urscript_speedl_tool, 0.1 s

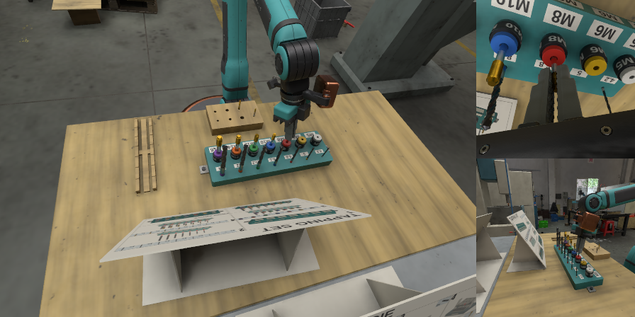R 212 533 456, 19 97 -18, 68 0 73, 6. Camera 627, 9 83 56, 99 -11 0

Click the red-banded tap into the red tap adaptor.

speedl(in_tool([-0.012, 0.001, -0.049, 0.00, 0.00, 0.00]), a=5)
rq_move(255)
